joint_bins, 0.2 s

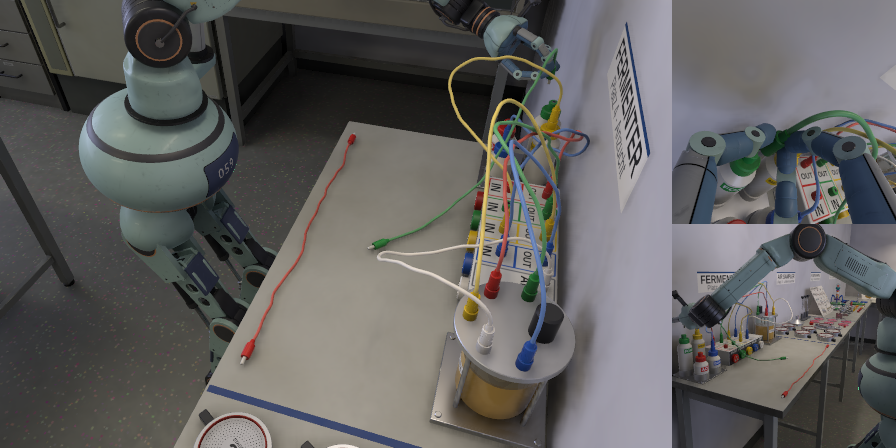R joints -36 52 74 81 -64 34, 696 244 237, 85 -46 -26, -46 -88 9, 6, tips 0 -16 145, 5 6 141, -6 6 142. Torso joints 289. Base. Camera 602 -827 756, -23 69 -69, 95 31 -1

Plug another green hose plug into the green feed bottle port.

131 138 115 127 126 124 38 128 128 128 128 128 128 128 128 128 128 128 128 128
